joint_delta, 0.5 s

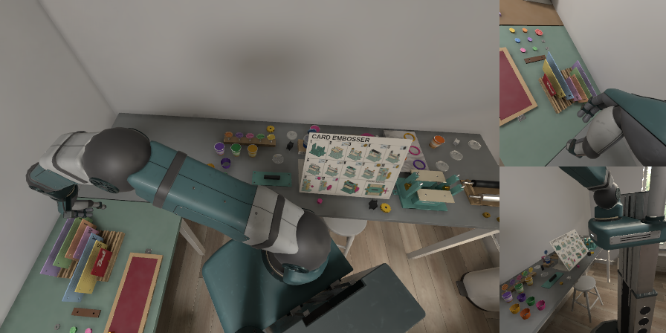R joints -47 56 72 37 -28, 492 457 1141, -1 -42 -91, 29 87 -41, 44, tips 15 17 124, 23 77 125, 7 76 125. Torso joints 928. Base. Head -28 58. Camera 3 142 1865, 47 -25 -85, -47 -88 0

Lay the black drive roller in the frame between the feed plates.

R500498503498500501t500500500m500500500 B430505419
